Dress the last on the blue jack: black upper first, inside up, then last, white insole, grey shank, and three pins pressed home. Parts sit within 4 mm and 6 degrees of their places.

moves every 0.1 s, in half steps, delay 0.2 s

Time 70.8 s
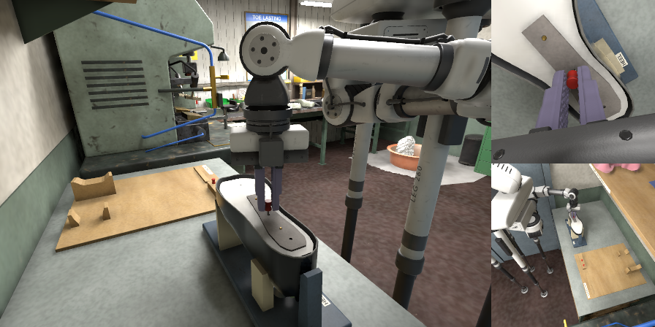C519 R509552343500600500600500503011e597507332

hold
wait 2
R498498500
hold
R498498500
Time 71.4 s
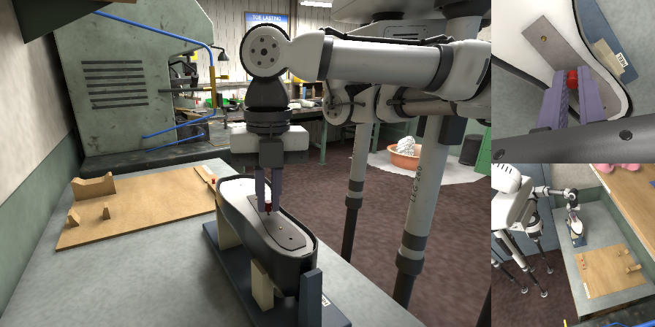C519 R509552343500600500600500503011e598507332

R500498498
R502498499
R504498499
R504498501
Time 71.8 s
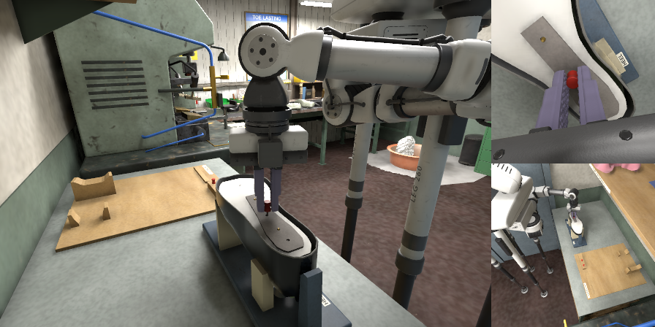C519 R509552343500600500600500503011e597507332

R501498502
R500498502
R498498501
hold
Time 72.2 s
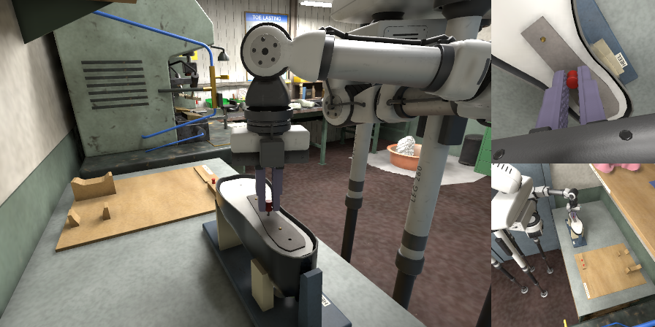C519 R509552343500600500600500504011e598507332

R498498500
R500500500
R500502500e501492502
Re501492502
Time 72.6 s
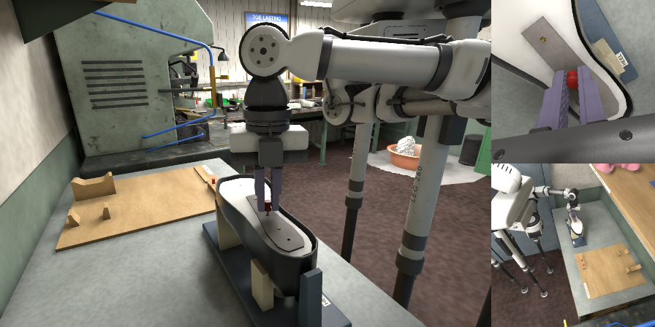C519 R509552343500600500600500503011e597507332

hold
hold
R500504500
R500508500
R500512500
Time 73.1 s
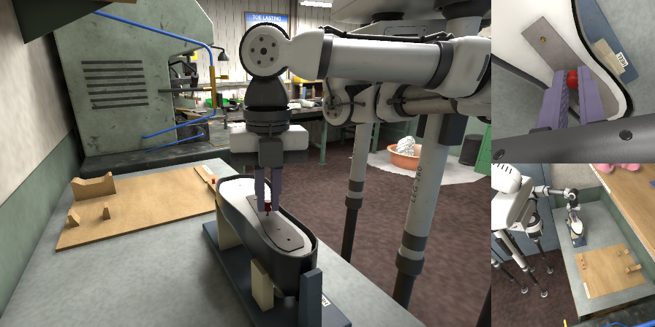C519 R509552343500600500600500503011e598506333

R500514500
R500514500
R500516500
R500516500
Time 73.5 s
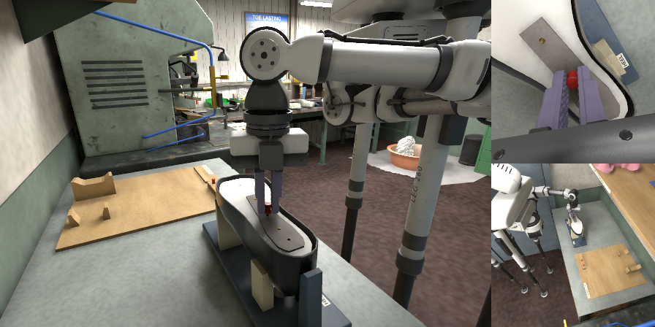C519 R509553343500600500600500503011e598507332

hold
hold
R500504500500500500510
R500498500500500500509
R500496500
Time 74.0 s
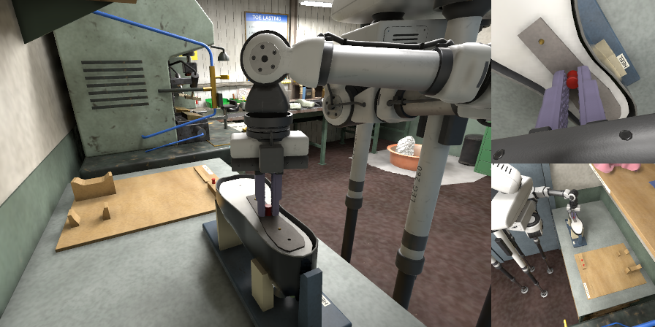C519 R509554343500600500600500503011e598507332

hold
hold
hold
hold
hold
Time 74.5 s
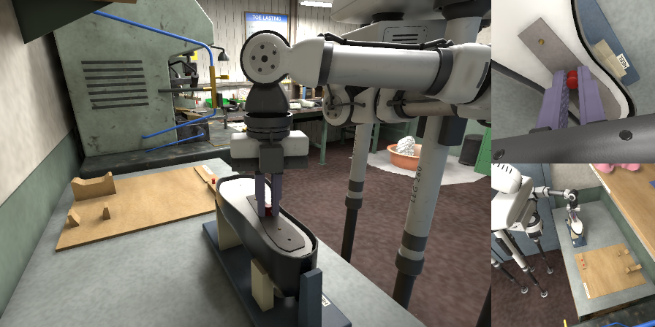C519 R509554343500600500600500503011e598507332

hold
hold
R500476500
R499450506500502500507
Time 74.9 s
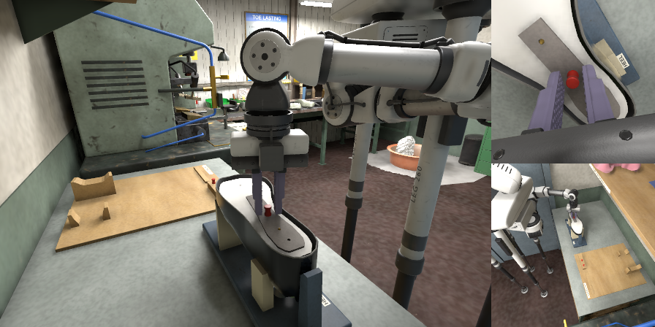C519 R509553343500600500600500503020e598507333

R489440528500504500500
R478446557500508500500e466458498
R470464581500512498500
R465484596500514500500
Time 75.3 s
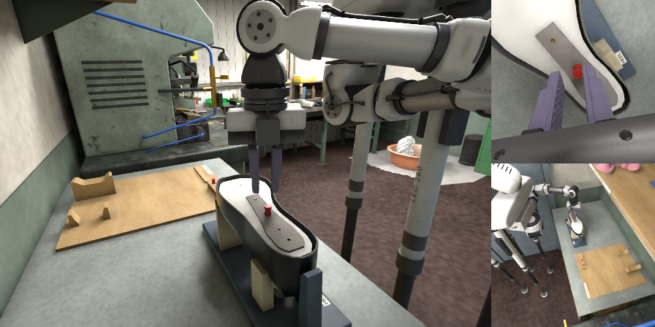C519 R507543347499600500600501501025e596503333

R463500604500514500500
R463508604500516500500e424476492
R461516604502518500500e415478496
R461520602502518500500e408484499
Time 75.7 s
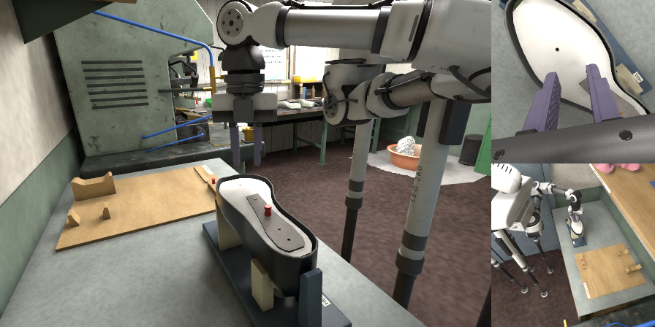C519 R500541368500600499600500491027e583496331

R463526602500518500500e401486503
R464528600500520500500e397488508
R464534600502520500500e393492518
R464536598502518500500
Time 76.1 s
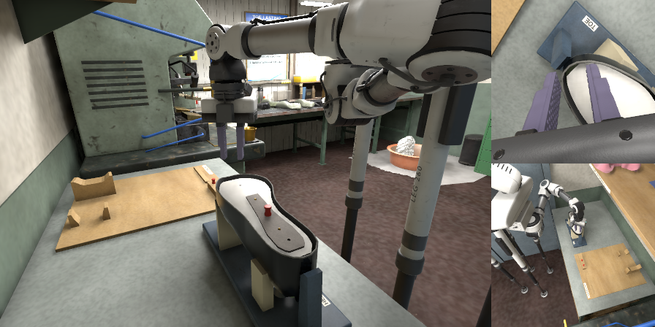C519 R492545390500600499597499477027e563492331

R465540596502518500500
R465546594501518502500
R468552593500516502500
R469558587500514500500e397510552
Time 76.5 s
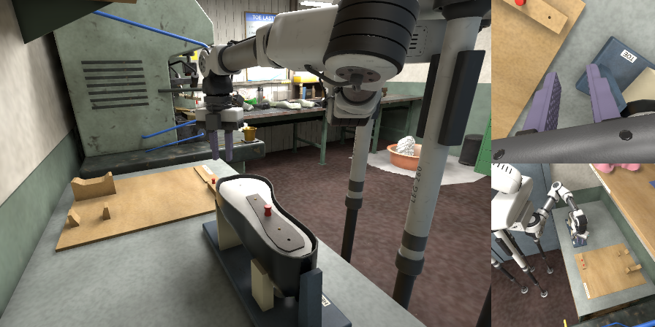C519 R484554411500600500593500464027e539491336

R475562572502512500500
R481562555502508500500
R488556532500506500500
R494546515
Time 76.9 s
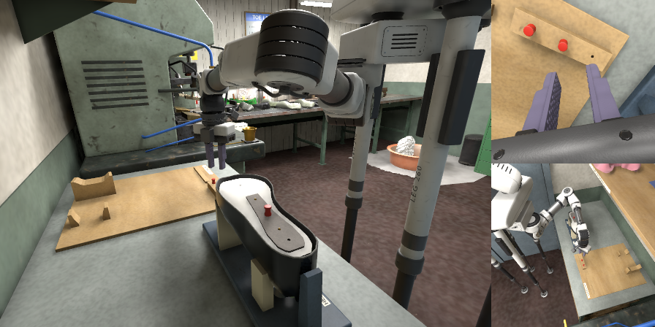C519 R478566428500600500589500455027e517493346

R499526504
hold
hold
hold
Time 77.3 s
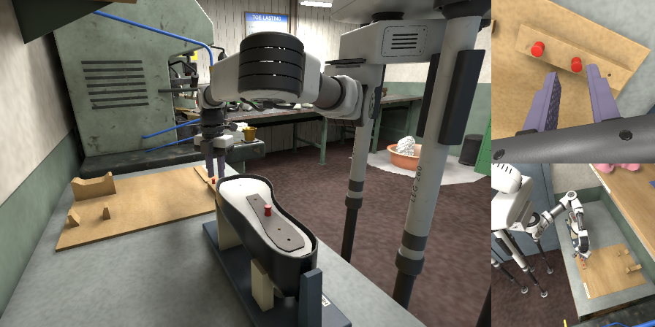C519 R477574431501600500588499453027e510499349

R502520499
R505540495e499512496
R505542497
R500532498
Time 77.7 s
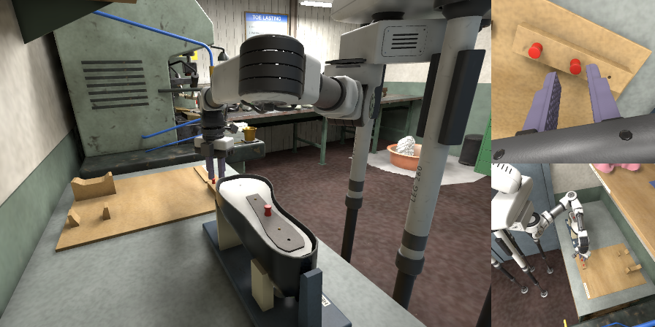C519 R478577431500600500588500453027e510499349

R500518500
hold
hold
R500498500500500500473
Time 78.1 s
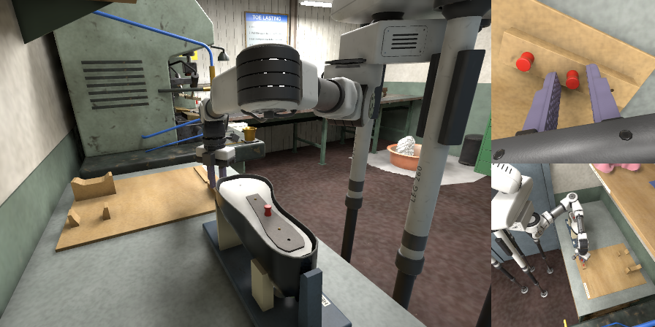C519 R478583430500600500588500453027e509502349

hold
R500500500
hold
hold
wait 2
